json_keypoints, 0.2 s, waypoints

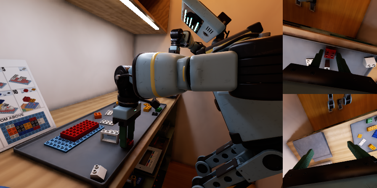R 401 -201 1126, -1 0 -100, 0 100 0, 110. L 343 518 870, -1 1 -100, -11 99 1, 43. Camera 115 890 1125, 43 -87 -22, -89 -46 6
{"right": {"points": [402.4, -200.8, 1245.6, 401.4, -265.9, 1125.6, 401.5, -135.9, 1125.6]}, "left": {"points": [343.6, 516.8, 989.8, 339.5, 548.9, 870.0, 346.3, 486.2, 869.6]}}

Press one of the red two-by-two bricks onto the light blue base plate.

{"right": {"points": [402.2, -200.9, 1245.3, 401.2, -266.0, 1125.3, 401.3, -136.0, 1125.2]}, "left": {"points": [343.3, 517.0, 988.0, 339.2, 549.1, 868.3, 346.0, 486.4, 867.8]}}
